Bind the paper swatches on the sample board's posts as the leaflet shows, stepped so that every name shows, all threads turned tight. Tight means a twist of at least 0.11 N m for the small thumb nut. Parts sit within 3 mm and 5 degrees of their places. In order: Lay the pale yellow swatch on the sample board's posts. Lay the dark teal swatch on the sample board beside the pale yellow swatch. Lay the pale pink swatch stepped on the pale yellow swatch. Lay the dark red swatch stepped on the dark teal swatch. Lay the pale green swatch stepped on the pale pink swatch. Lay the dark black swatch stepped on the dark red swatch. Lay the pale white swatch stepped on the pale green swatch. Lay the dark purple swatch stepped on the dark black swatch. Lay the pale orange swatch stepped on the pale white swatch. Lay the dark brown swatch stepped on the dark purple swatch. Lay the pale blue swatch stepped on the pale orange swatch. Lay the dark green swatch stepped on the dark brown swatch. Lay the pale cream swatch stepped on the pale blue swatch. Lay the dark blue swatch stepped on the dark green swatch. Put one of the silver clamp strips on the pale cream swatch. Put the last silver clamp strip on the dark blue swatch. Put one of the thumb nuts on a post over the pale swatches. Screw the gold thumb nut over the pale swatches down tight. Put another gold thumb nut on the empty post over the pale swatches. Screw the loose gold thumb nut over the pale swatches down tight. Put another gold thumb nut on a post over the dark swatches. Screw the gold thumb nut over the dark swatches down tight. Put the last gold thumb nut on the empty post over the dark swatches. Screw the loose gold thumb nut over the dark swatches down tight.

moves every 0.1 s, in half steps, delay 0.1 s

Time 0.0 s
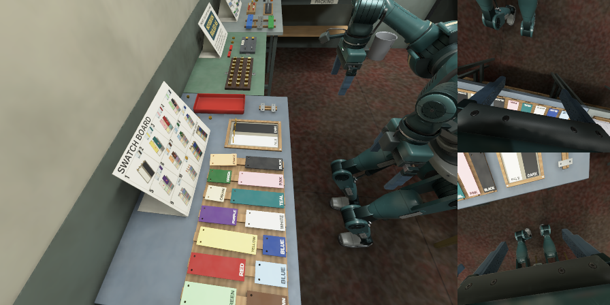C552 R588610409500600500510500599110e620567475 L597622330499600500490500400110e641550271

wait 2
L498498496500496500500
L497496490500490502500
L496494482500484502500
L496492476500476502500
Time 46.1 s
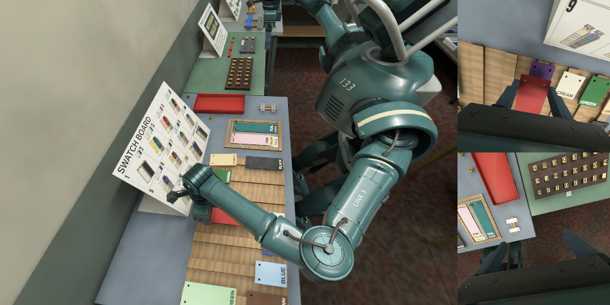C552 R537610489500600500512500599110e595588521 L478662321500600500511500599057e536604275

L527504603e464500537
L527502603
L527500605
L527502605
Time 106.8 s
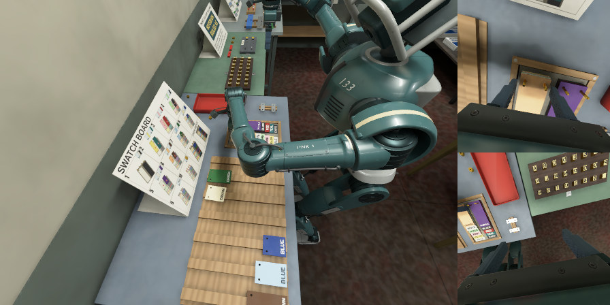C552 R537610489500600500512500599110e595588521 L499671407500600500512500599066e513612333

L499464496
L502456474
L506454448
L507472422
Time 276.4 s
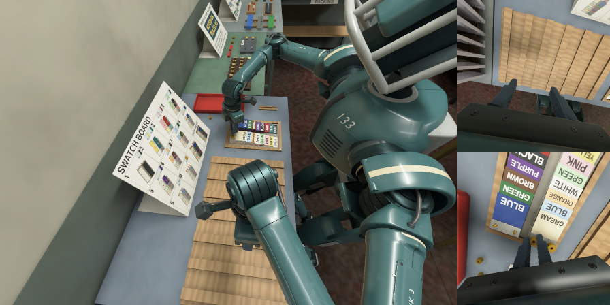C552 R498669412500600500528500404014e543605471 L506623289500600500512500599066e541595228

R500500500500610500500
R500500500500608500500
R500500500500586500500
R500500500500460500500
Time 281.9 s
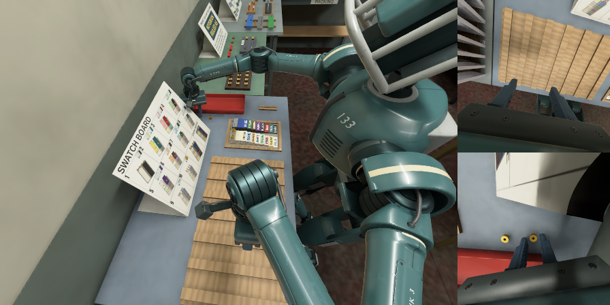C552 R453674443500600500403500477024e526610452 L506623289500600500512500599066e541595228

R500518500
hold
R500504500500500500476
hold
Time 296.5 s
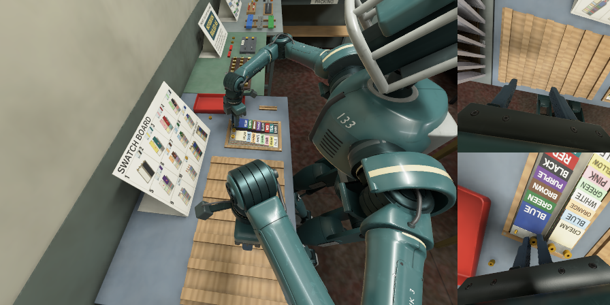C552 R499668422500600500532500405014e550608476 L506623289500600500512500599066e541594228

R500500500500618500500
R500500500498618501500
R502500499498618501500
R502500499500618500500e500502500
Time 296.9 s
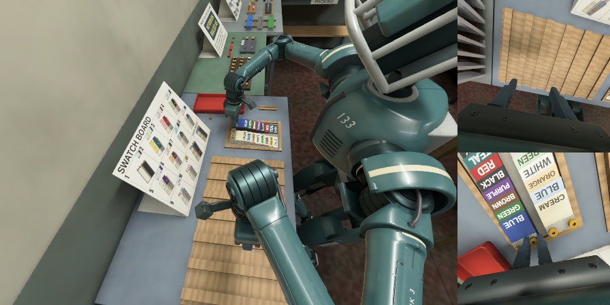C552 R499668422500600500445500416014e551609476 L506623289500600500512500599066e541594228

R502500499500618500500
R500500500498618501500
R500500500498618501500
R500498500500610500500e501498502
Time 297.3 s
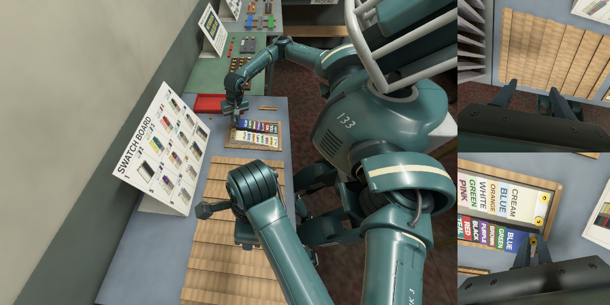C552 R499668422500600500400500501014e551610476 L506623289500600500512500599066e541595228

R500498500500568500500
hold
hold
hold
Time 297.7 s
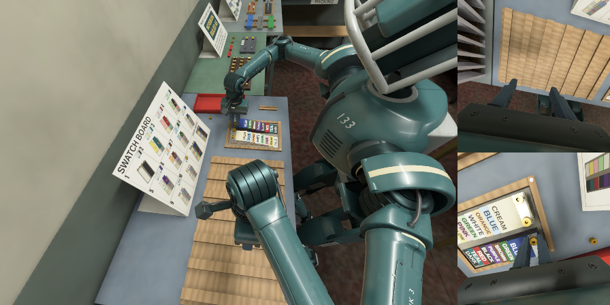C552 R500668422500600500402500520014e551610476 L506623289500600500512500599066e541595228

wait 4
R500496500500500500510
R500496500500500500509
hold
hold
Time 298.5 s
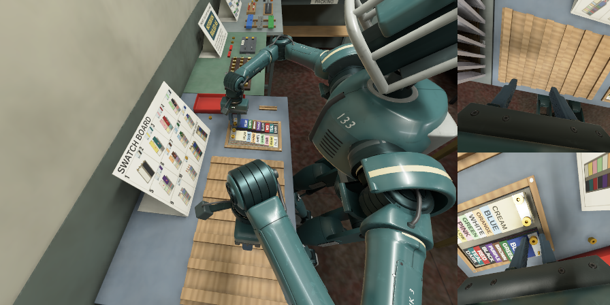C552 R499668422500600500402500520023e550609476 L506623289500600500512500599066e541595228

R500502500500474500500
R500502500500426500500
R500500500500394500500
R500500500500384500500
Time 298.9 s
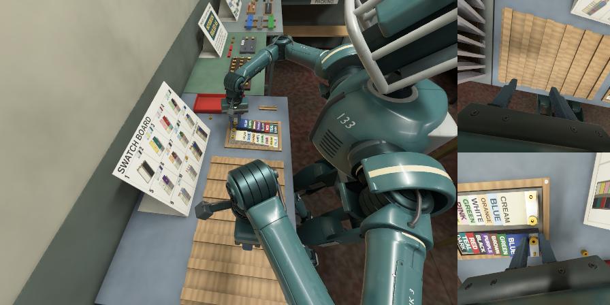C552 R499668422500600500404500473023e551609476 L506623289500600500512500599066e541595228

R500500500502382499500
R500500500502382499500
R500500500500380500500e501490502
R502500499500382500500
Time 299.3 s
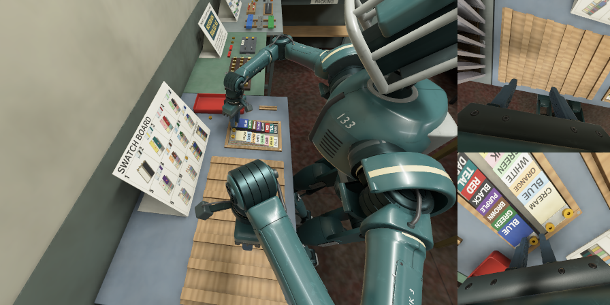C552 R499668422500600500462500408023e551608476 L506623289500600500512500599066e541595228

R500500500502382499500
R500500500502382499500
R500500500500382500500
R500500500500382500500
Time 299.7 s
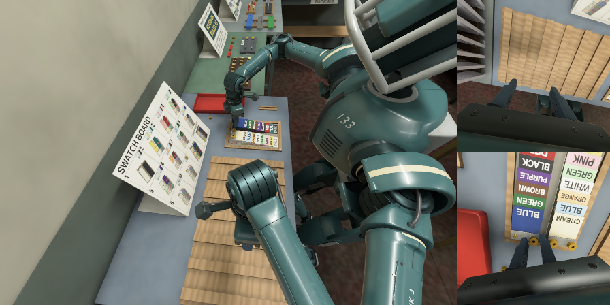C552 R500668422500600500548500412023e550608476 L506623289500600500512500599066e541595228

R500500500500382500500e501490502
R500500500502382499500
R500500500502382499500
R500500500499382498500
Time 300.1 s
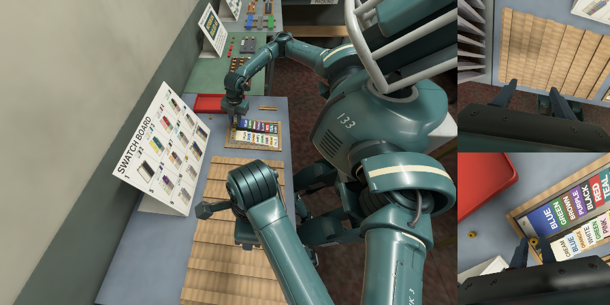C552 R500668422500600500599500484023e550606476 L506623289500600500512500599066e541595228

R500500500499382498500
R500500500500382500500
R500500500500382500500e497492499
R500500500502382499500
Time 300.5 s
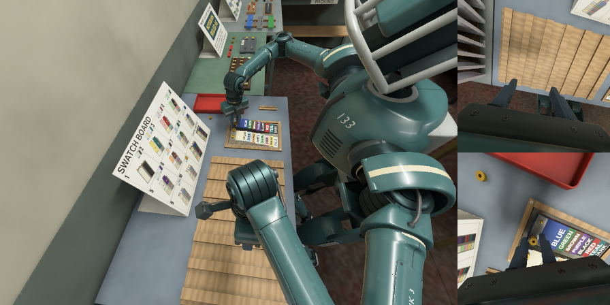C552 R500668422500600500574500567023e550606476 L506623289500600500512500599066e541595228

R500500500502382499500
R500500500500382500500
R500500500500382500500
R500500500500382500500e497490499
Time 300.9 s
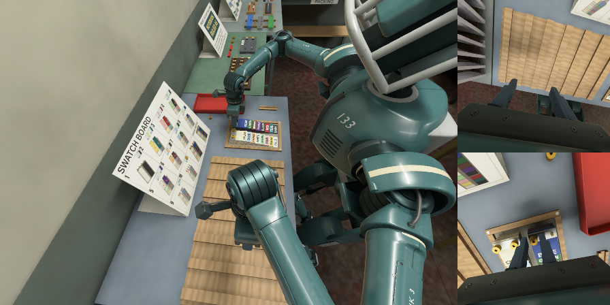C552 R500668422500600500493500600023e550605476 L506623289500600500512500599066e541595228

R500500500502410499486
R500500500502458499500
R500500500500488500500
hold
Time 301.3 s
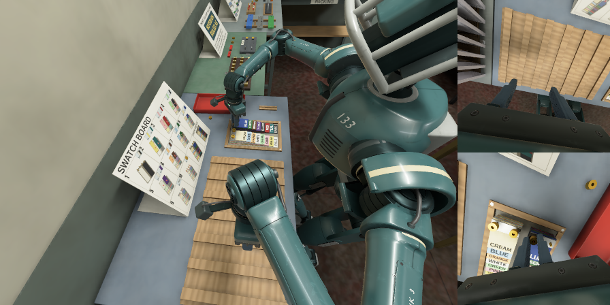C552 R500668422500600500453500588015e550604476 L506623289500600500512500599066e541595228

R500500500500528500500
R500500500500576500500
R500500500500608500500
R500500500498618501500
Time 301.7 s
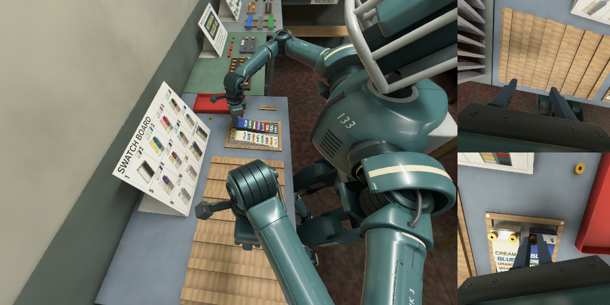C552 R500668422500600500512500599014e550605476 L506623289500600500512500599066e541595228

R500500500498618501500
R500500500500618500500e500500500
R500500500500618500500
R500500500500618500500
